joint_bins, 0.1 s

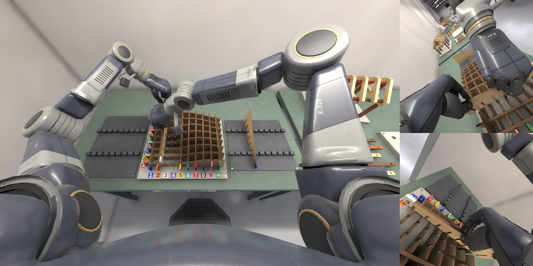R joints -1 103 -118 83 105 -24 -16, 452 164 179, 22 4 -97, 0 100 4, 1, tips 15 39 124, 24 54 125, 5 55 125, -11 43 56, -22 42 51. L joints 35 77 -71 59 105 -87 -67, 558 165 210, -5 0 -100, -1 100 0, 0, tips 15 -38 124, 16 -53 125, 6 -45 63, -10 -42 57, -22 -42 51. Torso joints 672. Base. Head 0 57. Camera 105 2 664, 54 0 -84, 0 -100 0

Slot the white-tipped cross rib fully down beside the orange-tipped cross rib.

128 128 128 128 128 128 128 0 128 128 128 128 128 128 128 128 128 128 128 128 128 128 128 127 128 128 127 128 128 128 0 128 128 128 128 128 128 128 128 128 128 128 128 128 128 128 128 128 128 128 128 128
